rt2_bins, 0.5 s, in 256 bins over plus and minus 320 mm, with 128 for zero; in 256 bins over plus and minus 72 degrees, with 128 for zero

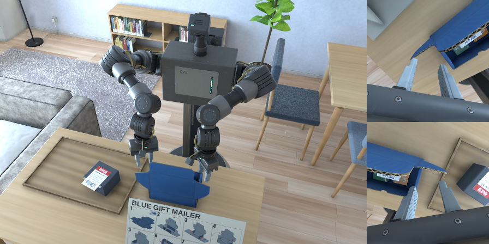R 596 -125 223, 9 -1 -100, 49 -87 5, 40. L 605 128 228, 5 -1 -100, -78 -62 -4, 39. Base. Camera 1356 199 1227, -71 -15 -69, -22 98 1

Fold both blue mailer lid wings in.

0 138 125 131 128 136 218 169 134 130 130 129 133 69 164 128 128 128
